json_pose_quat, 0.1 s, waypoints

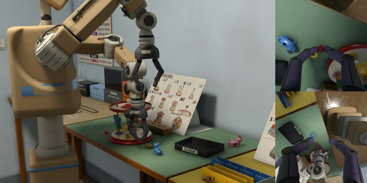R 371 -110 1111, 0 0 -100, -100 4 0, 37, tips 0 -27 145, 0 27 146. L 382 100 834, 0 0 -100, -65 76 0, 11, tips 0 14 145, 0 -14 146. Base. Camera -39 -1503 1356, 25 95 -18, 96 -26 -3
{"right": {"position": [0.371, -0.110, 1.111], "rotation": [0.001, -0.693, 0.721, 0.001], "gripper": 0.037, "thumb": [0.000, -0.027, 0.145], "index": [0.000, 0.027, 0.146]}, "left": {"position": [0.382, 0.100, 0.834], "rotation": [0.002, -0.344, 0.939, 0.001], "gripper": 0.011, "thumb": [0.000, 0.014, 0.145], "index": [0.000, -0.014, 0.146]}, "base": [0.000, 0.000, 0.000]}

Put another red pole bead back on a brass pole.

{"right": {"rotation": [-0.002, -0.689, 0.725, -0.001], "gripper": 0.038, "thumb": [0.000, -0.027, 0.146], "index": [0.000, 0.028, 0.146]}, "left": {"position": [0.383, 0.100, 0.885], "rotation": [0.000, -0.343, 0.939, 0.002], "gripper": 0.000, "thumb": [0.000, 0.005, 0.141], "index": [0.000, 0.001, 0.140]}}
